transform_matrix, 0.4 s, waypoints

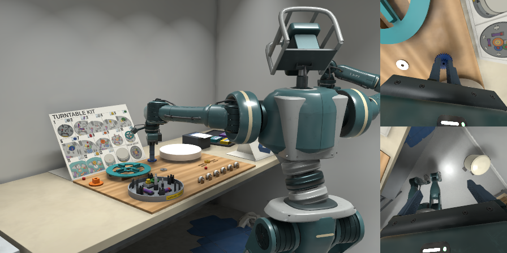R 307 -293 263, -1 0 -100, 0 -100 0, 110. L 555 442 43, 1 0 -100, 100 -8 1, 15. Base. Camera -1096 687 531, 95 -25 -20, -25 -97 1
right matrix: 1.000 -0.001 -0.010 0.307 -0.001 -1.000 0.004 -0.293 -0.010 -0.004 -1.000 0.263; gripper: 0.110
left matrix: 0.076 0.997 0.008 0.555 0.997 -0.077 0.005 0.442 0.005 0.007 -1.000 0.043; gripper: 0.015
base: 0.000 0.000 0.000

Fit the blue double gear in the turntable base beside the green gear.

right matrix: 1.000 -0.001 -0.009 0.306 -0.001 -1.000 0.004 -0.293 -0.009 -0.004 -1.000 0.263
left matrix: 0.076 0.997 0.006 0.451 0.997 -0.076 0.003 0.446 0.003 0.006 -1.000 0.080; gripper: 0.000
